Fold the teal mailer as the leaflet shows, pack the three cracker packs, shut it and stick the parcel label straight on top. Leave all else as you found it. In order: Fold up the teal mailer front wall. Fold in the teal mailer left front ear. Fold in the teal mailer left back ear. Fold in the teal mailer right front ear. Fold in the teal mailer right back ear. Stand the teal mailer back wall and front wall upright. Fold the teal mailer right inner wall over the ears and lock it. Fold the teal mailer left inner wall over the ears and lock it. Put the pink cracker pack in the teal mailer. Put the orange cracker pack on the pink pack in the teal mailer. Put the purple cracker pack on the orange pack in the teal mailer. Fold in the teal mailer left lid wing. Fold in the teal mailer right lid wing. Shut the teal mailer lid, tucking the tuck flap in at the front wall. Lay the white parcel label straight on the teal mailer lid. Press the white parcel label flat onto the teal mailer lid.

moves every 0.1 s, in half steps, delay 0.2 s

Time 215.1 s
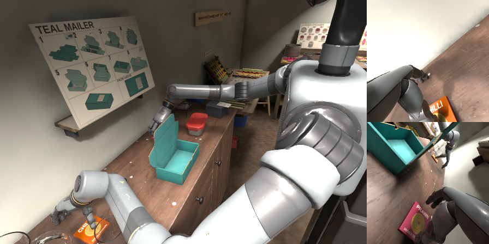C529 R462644482474596513453499412073t516502624i528592625m506592624r483592621e567588475 L408650360494599491594502466096t513515621i529396624m506395625r482395621e497592292

R503506503495498494500t501497500i500503500m500503500r500503500 L500510534503502503500t508491504
R502504501495498494500t501495500i501505500m500505500r500505500 L498510533503502503500t508490504
R503504503495498494500t500498500i500502500 L499512531504502501500t508490504
R501506503495498494500t500495500i500505500m500505501r500505500 L499512531504502501500t508489504
R501506503495498494500t500498500i500502500m500503500r500503500 L501508530504502501500
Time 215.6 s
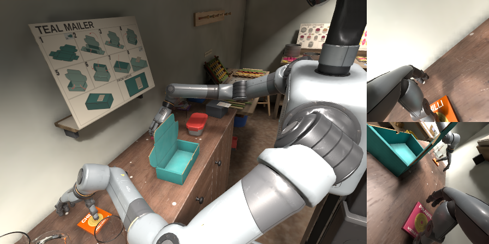C529 R464645483479597509454498411088t517495624i528599625m506598624r483599621e565587474 L408650369495600493593502463096t515514621i529396624m506395625r482395621e495593298

R501506503497500495500t500496499i500504499m500504500r500504500 L507496517502502501500t508489503
R499506502497500495500 L518482504501504498500
R500512500 L536478492501506498500
R501516498m500501500 L552480483501506498500t498503499e514492448
R503520499 L556486482503506499500t495508498
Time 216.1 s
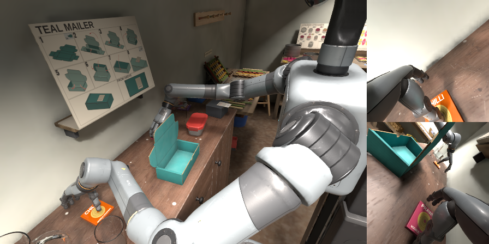C529 R464647483484599505454497411096t517490623i529604624m506604625r482604622e562586473 L410647374497600494592501460090t523502625i529396624m506395625r482395621e494593299

R501520498 L548492486503506499500t494508498
L528496492
R499504502 L509500499
R501502503
Rt500507501i499494501m500497500r500499500
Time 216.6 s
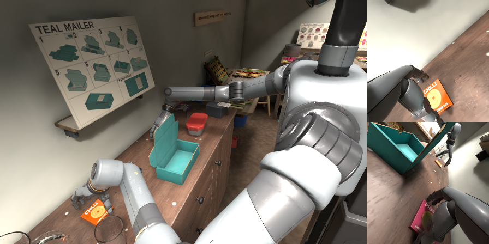C529 R464651483484599505455497411096t517490623i529604624m506604625r482604622e560587471 L421645370497600495590501456096t517510623i529396624m506395625r482395621e499592288

Rt500512501i499489501m500492500r501493500
Rt500515501i499486501m500488500r501489500
Ri499489500m500488500r501490499
Rt500501500i500501500m500500499r501493499
Rt501505501i500499501m500502500
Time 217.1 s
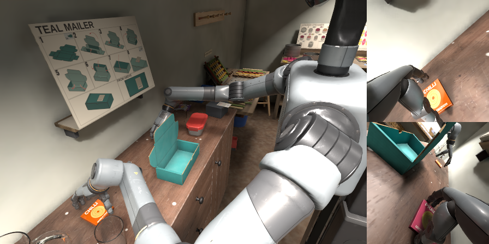C529 R465651483484599505455497411077t516501624i528593625m506595625r483595621e560587471 L422645370497600495590500456096t517511623i529396624m506395625r482395621e499592288

Rt501511501i500496501m500501500
Rt501515501i499492501m500497501
hold
Ri499492500m500497500r500499500
hold
hold
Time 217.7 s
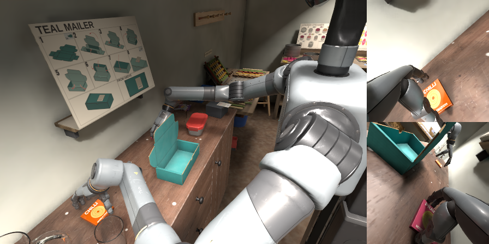C529 R465651483484599506455498411075t516502624i528594625m506595625r483591621e560587471 L422645370497600495590500456096t517511623i529396624m506395625r482395621e499592288

hold
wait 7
R500492500501500504500 L492512504500502500500
R500482500504500508500 L487524507501506503500
R500474500504500508500 L492526506
R504472499503500509500 L499522502
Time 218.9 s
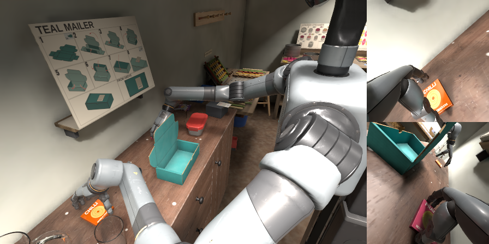C529 R465651483484598506454498411075t516502624i528593625m506595625r484590621e561587472 L421645370497600495590500456096t517511623i529396624m506395625r482395621e499592289

R516468495504498514500 L502520501
R532462493503496516500 L500520500t500499500i500504500m500503500r500503500
R547452496503494518500 L500512500t500493501i499510500m500508500r501508500
R557446499503494518500e590496533 Lt500488501i499513500m500513500r501512500
R566448504503496511500 Lt500485500i499512500r501512500
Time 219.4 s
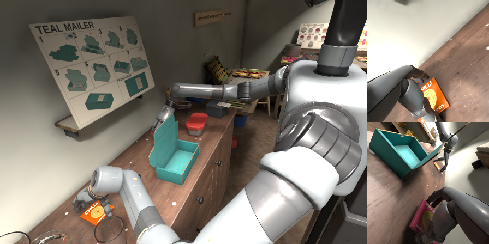C529 R468642482472596510456496410075t516503624i528594625m506595625r484590621e573590477 L420652371496600496589502454096t517510623i529397625m506396624r482395621e499594291

R573450508501496504500 Lt500488500i499507500m500511500r500505500
R577458508499496497500 L501510496t500493500i499506500r500505500
R580470504497498491500 Lt500495501i500504501m500501500r501506500
R583482495496500486500 Lt500490501i499507501m500502500
R586490481494500486500 Lt501484501i499509501m500503500r500501500
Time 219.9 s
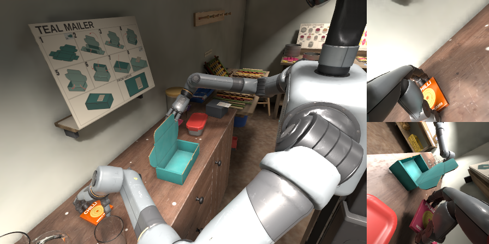C529 R486628484463592511460495409075t516503624i528594625m506595625r484590621e597586484 L420651371496600496589502454076t517500623i528408624m506408624r483408621e499595291

R578498466494500486500 Lt501482501m500504500r500501500
R566504452494498486500
R547508437496498486500t502512500i499491501 Li499509501
R528508425496500486500
R508508414497500491500e500496500
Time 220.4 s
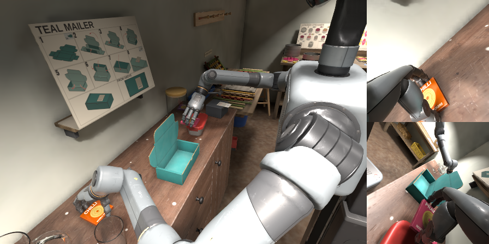C529 R509626477474596507460496409075t516503624i528594625m506595625r484590621e615580485 L420651371496600496589502454075t516500623i528409625m506409624r484410621e499595291

R491510409496500492500
R479510407497500495500
R470508409499500496500
R464508409
R461508412
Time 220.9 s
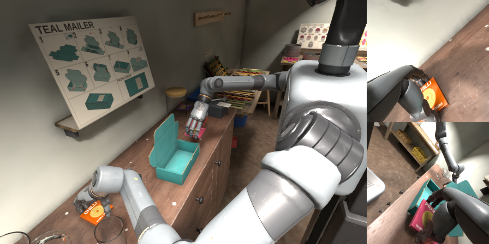C529 R511628454482598505460497409075t517503624i528594625m506595625r484590621e614582485 L420651371496600497589502454075t516500623i528409625m506409624r484410621e499594291

R460508414
R463508419
R467506431
R473506445
R484504470
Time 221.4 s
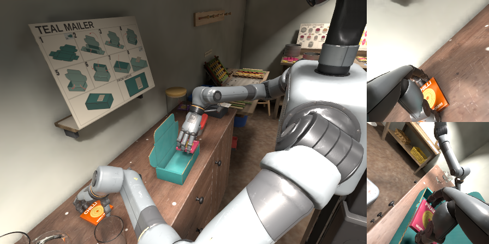C529 R502630432484599505460498409075t517503624i528594625m506595625r484590621e599591482 L420651371496600497589502454075t516500623i528409625m506409624r484410621e499594290

hold
hold
hold
hold
hold
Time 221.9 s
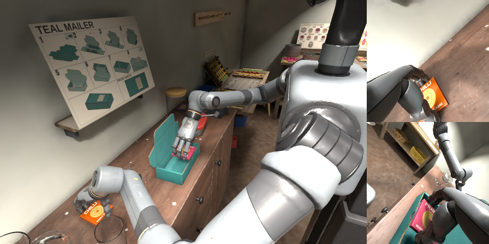C529 R498631422484599505460498409075t517503624i528594625m506595625r484590621e593594479 L420651371496600497589502454075t516500623i528409625m506409624r484410621e499594290

hold
R496502501
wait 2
R498500499
R496504501 L499508496
R481524507 L499498497
R469546511 L499484497
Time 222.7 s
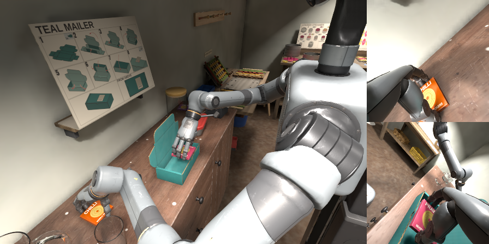C529 R498631422483598505460498409075t517503624i528594625m506595625r484590621e593594479 L420651371496600497589502454075t516500623i528409625m506409624r484410621e499594290

R474566511 L498472499
R486574506499500502500 L504466501
R497562501 L518462510500508500500
R502542501t500509501i500493501 L533458517498516499500
R501520503t500503500i500498500m500499500 L546454521498522499500
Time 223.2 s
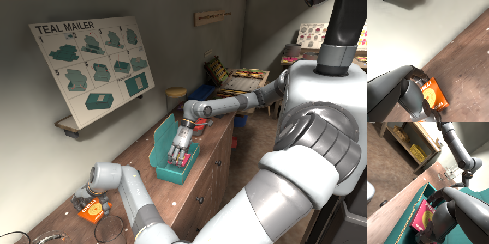C529 R492645424484599504460497409075t517503624i528594625m506595625r484590621e591598476 L420647371496600496589502454075t517500624i528409625m506408625r484410621e499593289

Rt500499500i500501500m500501500r500501500 L554452521501526498500
R501498498t500499500m500502500r500502500 L558452514501532498500
Rt500499500i500502500m500502500r500503500 L562458509501534498500e504464461
R501500498t500498500i500502500m500503500r500503500 L563462505501536498500
Rt500493500i501505500m500506500r499507500 L563466501501536498500
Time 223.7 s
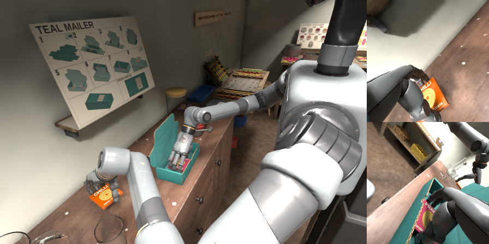C529 R492650425483598504460497409078t516501624i528595625m506596625r483591621e591600475 L432634376495600497576502436075t517500624i528409625m506408625r484410621e499587283

Rt501491500i500504501m500506500r499510500 L561472500501536498500
Ri500503500m500503500r499508500 L561476500499538497500
Ri500502500m500501500 L563482499499538497500
Rt500499500i500501500 L564488497500536500500
L562496496500536500500
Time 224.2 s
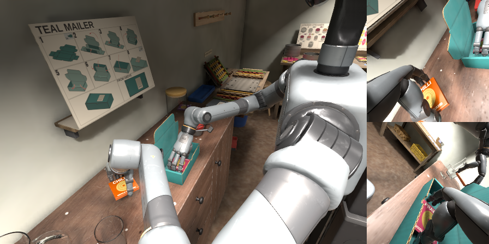C529 R492650424483598504460497409093t517492623i529601625m506602625r483601621e591600475 L449626376494600498550501414075t517500624i528409625m506408625r484410621e501578273

L563500495500536500500
L560500496500536500500
L556500495499534497500
L547500496499528497500
L539500497500522500500
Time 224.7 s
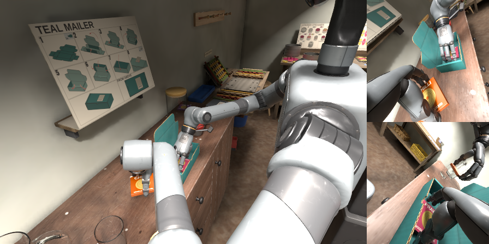C529 R492650424483598504460497409095t517491623i529602625m506602625r482602621e591600475 L466624375493600500518502402075t517500624i528409625m506408625r484410621e505571267

L521500498500512500500
hold
L500500500
hold
hold
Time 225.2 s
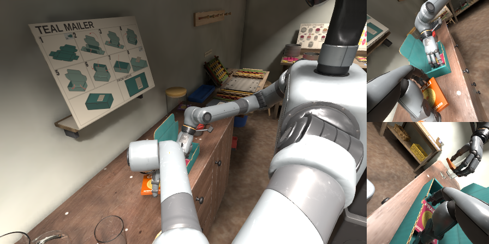C529 R492650424483598504460497409095t517491623i529602625m506602625r482602621e591600475 L475624374493600501502501400075t517500624i528409625m506408625r484410621e506568265

hold
R502498501
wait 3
R503474499r500501500
R504448499t500499500i500501500m500501500 L504500501500502500500
R510434507 L512500514500510500500
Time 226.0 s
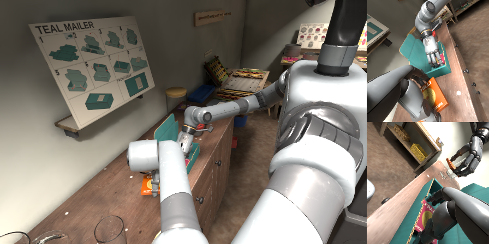C529 R492650425483598504460497409095t517491623i529602625m506602625r482602621e591600475 L475624374493600501502501400075t517500624i528409625m506408625r484410621e506568265

R519432519r500501500 L523502528500518500500
R531438535m500501500 L531504541500524500500
R543446551t500499500i500502499m500501500r500501500 L538506552500530500500
R548456566499504497500 L542506559500532500500
R552466575499508497500 L543508564501530498500t500485500i500508500
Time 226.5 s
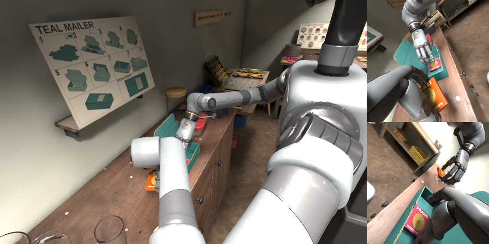C529 R497634428483598505460497409095t517491623i529602625m506603625r482603621e595593480 L479625379493600502490501401075t517500624i528409625m506408625r484410621e503572269

R550472581497516495500 L538508571501524498500
R544476585496522492500 L537508577500516500500
R539478588496526492500 L532510584500508500500
R536478591496530492500 L528512591502504501500
R536478591494532492500e551462497 L523514593
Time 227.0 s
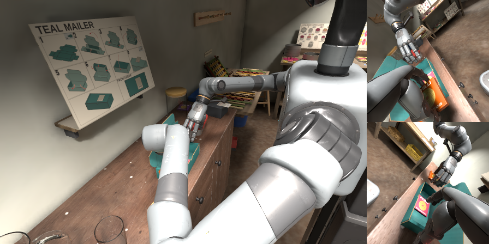C529 R510624449486599504450497414096t517489623i528599626m506604625r482604621e613580486 L490627398494600503466501406074t516499623i528409625m506408625r484410621e494582285

R536480591494532492500e546470494 L516522589
R536480591497532491500 L506536573
R536478591497532491500 L498550558
R534478591496532492500 L494558538
R532480592496534492500 L491558520e506514521
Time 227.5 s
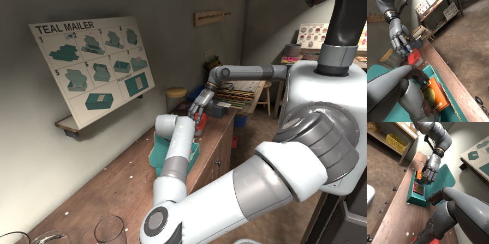C529 R519619471493600503428497430096t517489623i528599626m506604625r482604621e627570485 L496631419494600504464501407074t516499623i528409625m506408625r484410621e490591308

R527484593497534495500 L494548506
R522488595499534497500 L496534501t502486501i500507500r499502501
R518490596501534498500 L499518497t502488501i500506500m500503500r499502501
R515492599501534498500e497488503 L501506498499500502500t501492501i500505500m500502500r500501500
R512492600501534498500e492486506 Lt500497500i500502500m500501500
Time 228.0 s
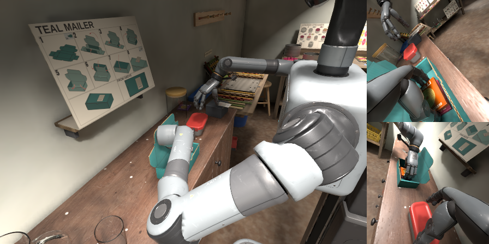C529 R528613499499600500409499459096t517489623i528599626m506604625r482604621e633567483 L494645427494600504464502407075t516499623i528409625m506408625r484410621e492595314

R510492600503534499500e489486507 Lt499500500i500500501m500499500r500499499
R513492598502536501500 Lt499501500i500499500r500498500
R511494598502536501500 Lt499499500r500499500
R505492596502532501500 Lt500499500m500499500r500499500
R495492595502530501500 Lt500502500i500497500m500497500r500497500
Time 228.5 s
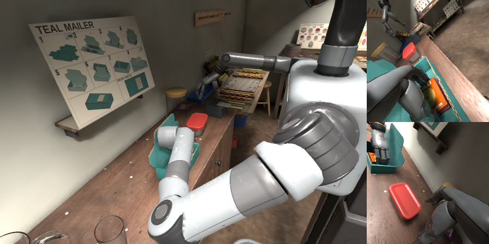C529 R532611526500600499400500491096t517489623i528599626m506604625r482604621e631564484 L494646427494600504464501407078t516502623i528407625m506407625r483409621e492595314

R480494590500528500500 Lt501507500i501491500m500491500r499491500
R465496583500524500500 Lt501510499i501492501m500491500r499489500
R451496577502520501500 Lt501506500i500496501
R442496570504516499500 Li500499500
R447496557504512499500 Lt500499501
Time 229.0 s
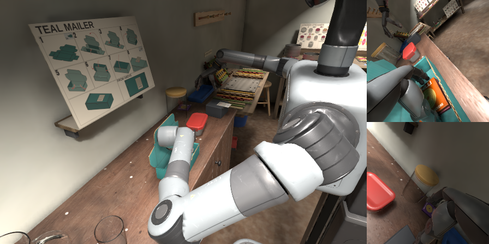C529 R530610550500600499401500516096t517489623i528599626m506604625r482604621e617566489 L495646427493600504464501407089t516506623i528400624m506401625r483402621e492595314

R456496541502510501500
R474498523
R489498507
R500500500
hold
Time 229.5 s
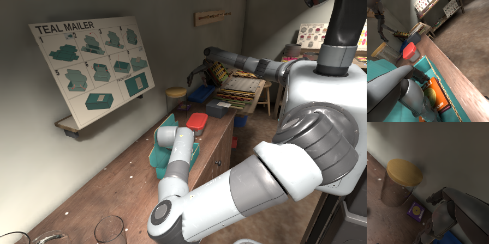C529 R517609565500600499404500529096t517489623i528599626m506604625r482604621e595567491 L494646427494600504464501407094t517510623i528402626m506397625r482397621e492595314

R498498499 L500496500
R487500502 L500476500
R475504505501500498500 L503454497t500499500r500501500
R468506507 L503440484
R468504507503500499500 L501434469t500498501i500498499m500502500r500502500
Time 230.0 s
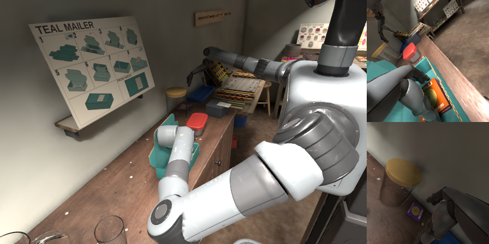C529 R516609566499600500404500529096t517489623i528599626m506604625r482604621e594567491 L495644427494600504464501407094t517509623i528402626m506397625r482397621e492594314

R480500502 L499442449501498498500t500496501m500501500
L497454436499496497500t500499501m500502500r500502500
L494466431497490495500t500498501i500497499m500501500r500503500
R502500501 L489476434499484491500t500489502i500501500m500504500r500504500
L483486440499478489500t500498500i500498499m500504500r500504500
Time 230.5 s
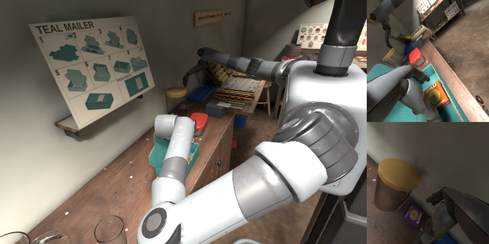C529 R510610567501600501404500529096t517489623i528599626m506604625r482604621e585566490 L494629417494600504466502406089t517506624i528404626m506398625r483399621e490588303

L477492447497472489500t500499499i500497498m500505500r500505500
L476494450496468486500t500502499i501495498m500505500
L477494453496468486500t500499499i500498498m500505500r500505500
L477496453498468487500t500497500i500503498m500505500
L475496454498468487500m500505500r500505500
